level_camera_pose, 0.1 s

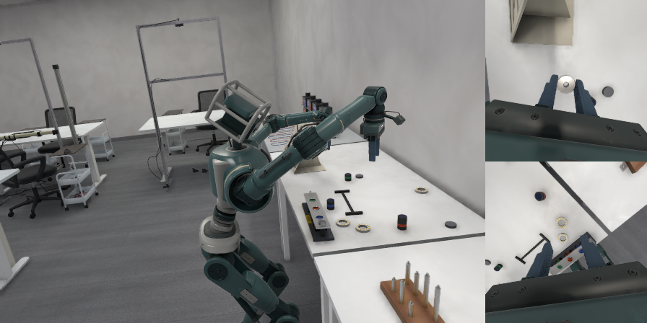R 419 418 1165, 1 100 1, -52 1 -85, 49. L 383 575 1795, 4 94 34, 99 0 -14, 29. Base. Camera 747, -3 32 95, 99 11 0
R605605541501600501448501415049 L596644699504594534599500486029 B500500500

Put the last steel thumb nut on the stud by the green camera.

L594643696506594534599500483000
